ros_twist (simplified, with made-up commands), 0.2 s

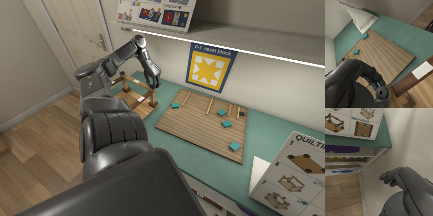R 278 -376 204, -25 4 -97, 95 -16 -26, 96, tips 15 -12 123, 21 106 124, 4 106 125, -13 107 122, -28 104 102. L 262 637 171, 0 2 -100, -36 93 1, 23, tips 16 -26 124, 24 -64 126, 6 -64 125, -10 -43 56, -22 -42 51. Base. Head 62 46. Camera 29 72 618, 32 61 -72, 88 -47 0

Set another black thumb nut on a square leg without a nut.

right_twist: {linear: {x: 0.000, y: 0.002, z: 0.001}, angular: {x: 0.00, y: 0.00, z: 0.00}}
right_gripper: {position: 0.096}
right_thumb: {thumb_x: 0.000, thumb_y: 0.000, thumb_z: 0.000}
right_index: {index_x: 0.000, index_y: 0.000, index_z: 0.000}
right_middle: {middle_x: 0.000, middle_y: 0.000, middle_z: 0.000}
right_ring: {ring_x: 0.000, ring_y: 0.000, ring_z: 0.000}
right_little: {little_x: 0.000, little_y: 0.000, little_z: 0.000}
left_twist: {linear: {x: -0.003, y: 0.004, z: 0.006}, angular: {x: 0.13, y: 0.12, z: 1.85}}
left_gripper: {position: 0.026}
left_thumb: {thumb_x: 0.003, thumb_y: 0.008, thumb_z: 0.001}
left_index: {index_x: -0.003, index_y: -0.007, index_z: 0.002}
left_middle: {middle_x: 0.000, middle_y: -0.011, middle_z: 0.001}
left_ring: {ring_x: 0.000, ring_y: 0.000, ring_z: 0.000}
left_little: {little_x: 0.000, little_y: 0.000, little_z: 0.000}
cmd_vel: {linear: {x: 0.000, y: 0.000}, angular: {z: 0.00}}
head: {pan: 0.00, tilt: 0.00}
